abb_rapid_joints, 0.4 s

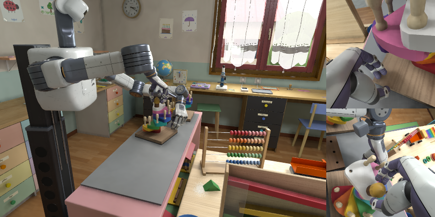R joints 101 7 -95 104 73 -79 82, 449 107 1018, -16 -6 -99, 93 31 -17, 35, tips 14 22 124, 24 71 125, 6 72 126, -10 40 66, -21 39 59. L joints 48 33 -46 74 93 -83 -44, 540 149 848, -33 -10 -94, -25 97 -2, 21, tips 15 -28 124, 23 -65 125, 7 -64 125, -10 -40 66, -22 -39 60. Torso joints 697. Base. Camera 513 -939 1322, -3 95 -32, 100 3 1
T_ROB_R: MoveAbsJ [101.1,7.1,-95.4,104.5,72.7,-78.7,82.1], vmax, fine, tool0;
T_ROB_R: g_MoveTo 34.8;
T_ROB_R: Set_thumb [14.4,21.6,124.3];
T_ROB_R: Set_index [23.9,71.5,124.9];
T_ROB_R: Set_middle [6.0,71.5,125.6];
T_ROB_R: Set_ring [-9.7,40.3,65.8];
T_ROB_R: Set_little [-21.5,39.4,59.1];
T_ROB_L: MoveAbsJ [47.7,32.8,-46.0,73.7,92.6,-82.8,-44.3], vmax, fine, tool0;
T_ROB_L: g_MoveTo 21.4;
T_ROB_L: Set_thumb [14.8,-28.2,124.4];
T_ROB_L: Set_index [23.5,-65.0,125.2];
T_ROB_L: Set_middle [6.7,-64.3,124.6];
T_ROB_L: Set_ring [-10.0,-40.1,66.2];
T_ROB_L: Set_little [-21.6,-38.8,59.8];
Set_torso [696.7];
Set_base [0.0,0.0,0.0];

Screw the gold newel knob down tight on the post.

T_ROB_R: MoveAbsJ [100.9,6.8,-95.4,103.9,72.7,-78.6,81.8], vmax, fine, tool0;
T_ROB_R: Set_thumb [14.6,21.6,124.4];
T_ROB_R: Set_index [24.5,70.9,124.9];
T_ROB_R: Set_middle [6.0,71.4,125.6];
T_ROB_R: Set_ring [-9.7,40.3,65.4];
T_ROB_R: Set_little [-21.1,39.4,58.9];
T_ROB_L: MoveAbsJ [47.8,32.6,-46.2,73.1,92.3,-83.0,-44.5], vmax, fine, tool0;
T_ROB_L: g_MoveTo 22.5;
T_ROB_L: Set_thumb [14.3,-28.1,124.4];
T_ROB_L: Set_index [23.4,-65.2,125.2];
T_ROB_L: Set_middle [5.7,-66.2,125.6];
T_ROB_L: Set_ring [-10.1,-40.3,65.4];
T_ROB_L: Set_little [-21.2,-39.3,59.4];
Set_base [0.1,0.0,0.0];
